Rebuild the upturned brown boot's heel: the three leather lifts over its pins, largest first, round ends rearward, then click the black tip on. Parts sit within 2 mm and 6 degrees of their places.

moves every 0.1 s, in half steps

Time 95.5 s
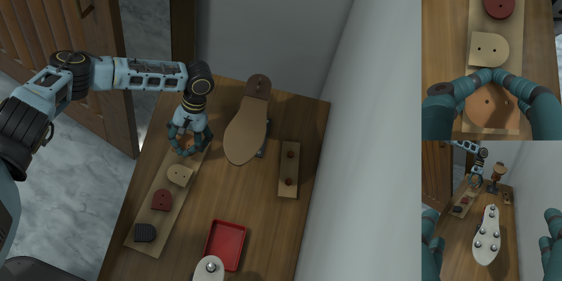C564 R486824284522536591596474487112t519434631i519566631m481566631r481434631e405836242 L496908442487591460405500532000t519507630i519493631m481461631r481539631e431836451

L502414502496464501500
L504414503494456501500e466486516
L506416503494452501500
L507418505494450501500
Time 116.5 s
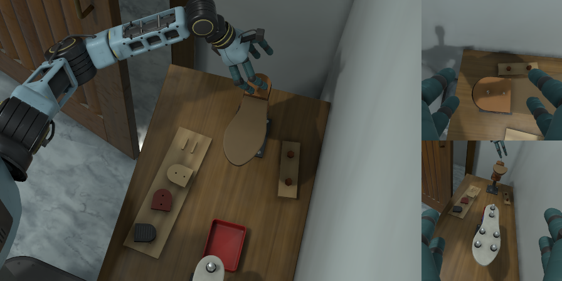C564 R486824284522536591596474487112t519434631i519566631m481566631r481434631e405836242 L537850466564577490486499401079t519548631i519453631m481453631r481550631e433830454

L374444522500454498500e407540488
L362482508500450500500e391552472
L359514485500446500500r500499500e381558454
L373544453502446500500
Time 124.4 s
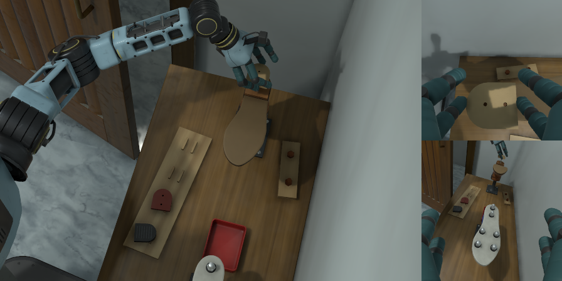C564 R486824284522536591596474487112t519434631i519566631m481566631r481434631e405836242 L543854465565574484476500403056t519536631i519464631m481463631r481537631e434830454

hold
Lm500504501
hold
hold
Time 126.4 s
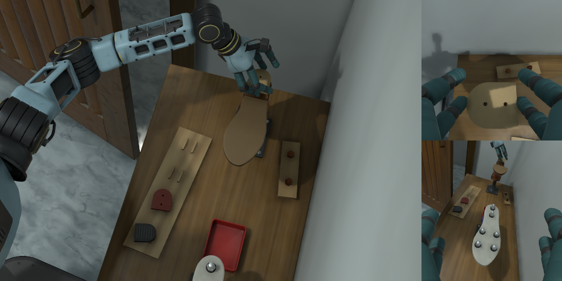C564 R486824284522536591596474487112t519434631i519566631m481566631r481434631e405836242 L543859464564575485476501403056t519536631i519464631m481464631r481537631e435831453

L498522500r500494499
L498524500
hold
L496510499
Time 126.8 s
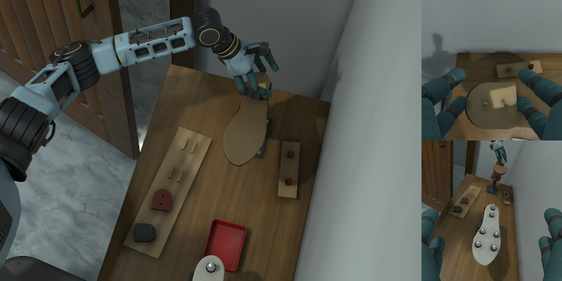C564 R486824284522536591596474487112t519434631i519566631m481566631r481434631e405836242 L543862464564575484476501403056t519536631i519464631m481463631r481537631e435832453

hold
Lr500494500
hold
hold
L498498500t500512500i500488500m500492501r500507501
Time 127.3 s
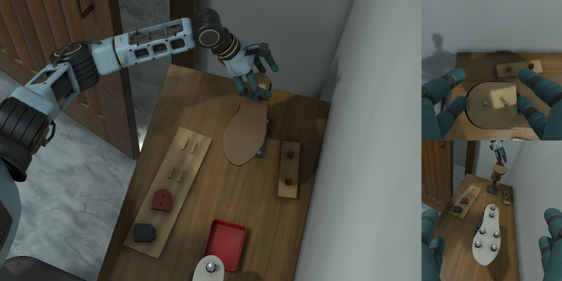C564 R486824284522536591596474487112t519434631i519566631m481566631r481434631e405836242 L543863464564575485476501403057t519537631i519464631m481463631r481537631e435833452

L498496500m500489501r500510501
Li500489500m500488500r500511500
L496490497r500509500
L494468497m500497500r500508499
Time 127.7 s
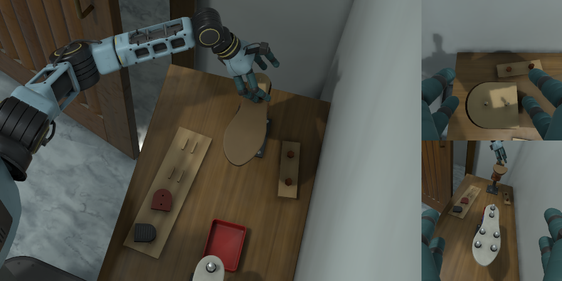C564 R486824284522536591596474487112t519434631i519566631m481566631r481434631e405836242 L543862465564575484476501403080t519548631i519452631m481452631r481547632e435832453

L488440500m500499500r500506499
L461422507r500501499
L432418513498498500500
L399440517
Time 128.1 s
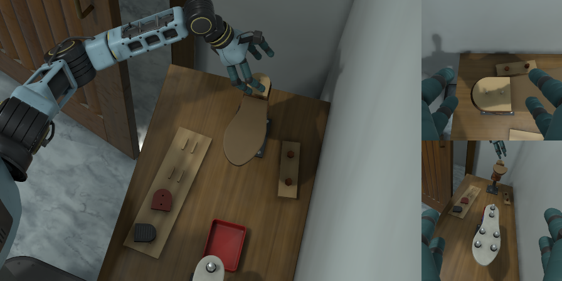C564 R486824284522536591596474487112t519434631i519566631m481566631r481434631e405836242 L537851466564575485476500403080t519548631i519451631m481451631r481549631e432832454

L377468512500496500500e413534489
L372504491500496500500
L376532464500496500500
L391554437500496500500
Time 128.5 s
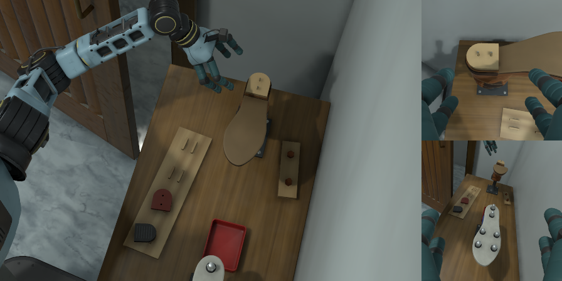C564 R486824284522536591596474487112t519434631i519566631m481566631r481434631e405836242 L518852464565575486478501402080t519548631i519451631m481451631r481549631e417839450

L406566419
L420574405498496502500
L429578398
L435580393498496500500
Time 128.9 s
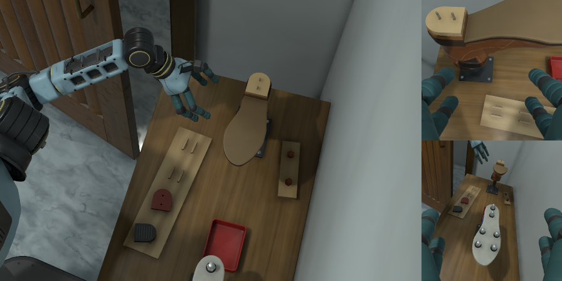C564 R486824284522536591596474487112t519434631i519566631m481566631r481434631e405836242 L506863450565575488481501402080t519548631i519451631m481451631r481549631e402847440

L440580391e416522420
L442580389498498500500e420514419
L444580392498498500500
L443580394498496500500
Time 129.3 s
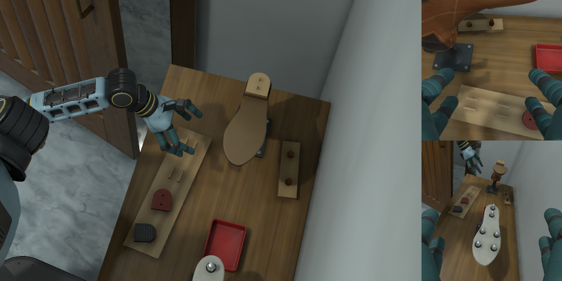C564 R486824284522536591596474487112t519434631i519566631m481566631r481434631e405836242 L497877433566575489483501401080t519548631i519451631m481451631r481549631e389850426

L445582396
L447588398498496500500
L450594405
L457600416498498500500e458488422
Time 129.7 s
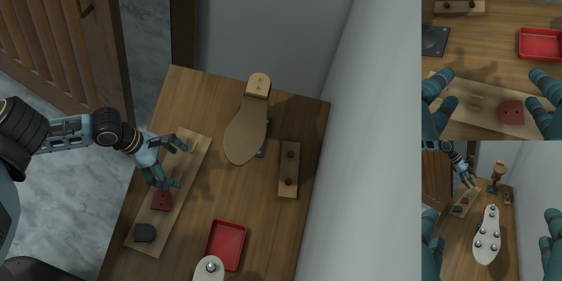C564 R486824284522536591596474487112t519434631i519566631m481566631r481434631e405836242 L489891417566574490485500401080t519548631i519451631m481451631r481549631e378849411

L463604429498498500500e469486458
L474598452e484490482
L482586471500498500500e497498496
L489558489
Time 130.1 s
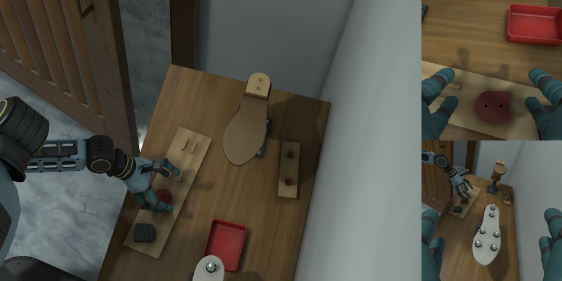C564 R486824284522536591596474487112t519434631i519566631m481566631r481434631e405836242 L485906410567574491487500401080t519548631i519451631m481451631r481549631e375848405

L495532495
hold
hold
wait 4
L501500504
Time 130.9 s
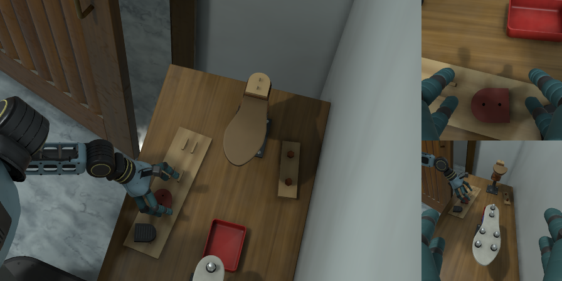C564 R486824284522536591596474487112t519434631i519566631m481566631r481434631e405836242 L485909409566574491487500401080t519548631i519451631m481451631r481549631e375848405

hold
hold
hold
hold
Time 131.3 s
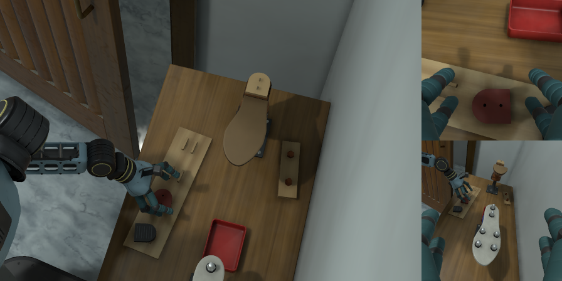C564 R486824284522536591596474487112t519434631i519566631m481566631r481434631e405836242 L485909410566574491487500401080t519548631i519451631m481451631r481549631e375848405

L496512501t500496500i500504500m500504500r500495500
L494524503
L494534503t500496500i500504500m500504500
L494538501t500491500i500514500m500514500r500485500
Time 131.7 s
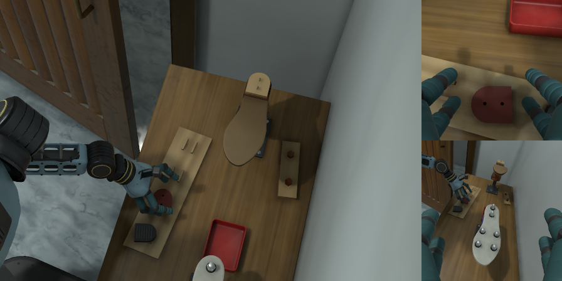C564 R486824284522536591596474487112t519434631i519566631m481566631r481434631e405836242 L485912410566574491487500401072t519544631i519455631m481455631r481544631e376849406

L496534501t500499500i500502500m500502500r500499500
L498526500
L498516502
hold
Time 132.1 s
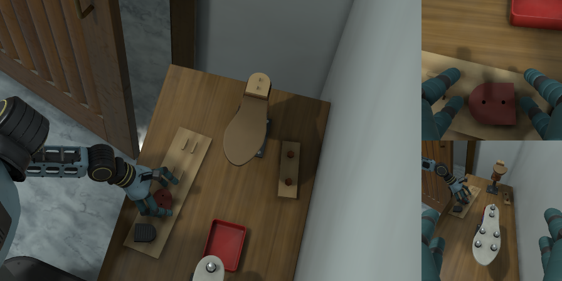C564 R486824284522536591596474487112t519434631i519566631m481566631r481434631e405836242 L484917410566574491487500401069t519543631i519457631m481457631r481543631e377849406

hold
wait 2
Lt500495500i500505500m500505500r500494500
hold
Lt500495500
